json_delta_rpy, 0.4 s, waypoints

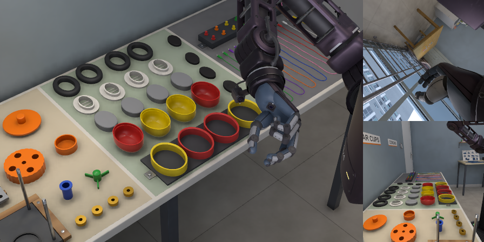R 307 163 418, 41 90 -12, -89 37 -28, 17, tips 13 25 105, 20 54 105, 5 54 105, -8 34 56, -18 33 50. Base. Camera 372 806 1061, 7 -74 -67, -100 -9 -1

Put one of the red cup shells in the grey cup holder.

{"arm": {"position": {"x": 127.7, "y": -122.9, "z": -32.3}, "rotation": {"roll": -17.1, "pitch": 54.6, "yaw": -65.8}, "thumb": {"thumb_x": 0.0, "thumb_y": -0.2, "thumb_z": 0.0}, "index": {"index_x": 0.1, "index_y": 0.1, "index_z": 0.0}, "middle": {"middle_x": 0.0, "middle_y": 0.1, "middle_z": 0.1}, "ring": {"ring_x": -0.4, "ring_y": 0.1, "ring_z": -0.4}, "little": {"little_x": 0.2, "little_y": 0.0, "little_z": -0.4}}}
